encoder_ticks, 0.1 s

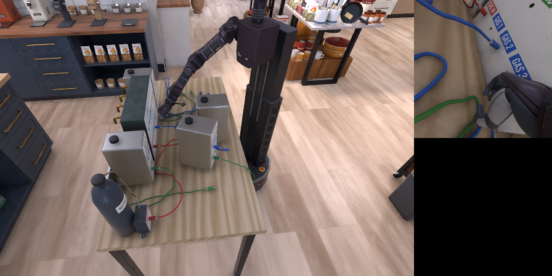R joints 43 26 -63 65 23 -44 27, 593 -147 876, 6 -19 -98, 95 30 0, 12, tips 14 22 91, 14 56 91, 6 37 63, -8 34 56, -18 33 50. Torso joints 833. Base. Camera 940 941 1830, -36 -60 -71, -85 52 0
2533,2340,1331,2783,2308,1547,2359,12,14,22,91,14,56,91,6,37,63,-8,34,56,-18,33,50,833,0,0,2048

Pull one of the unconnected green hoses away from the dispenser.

2527,2317,1331,2732,2294,1580,2360,12,14,23,90,14,56,91,6,37,62,-9,34,56,-18,33,50,833,0,0,2048
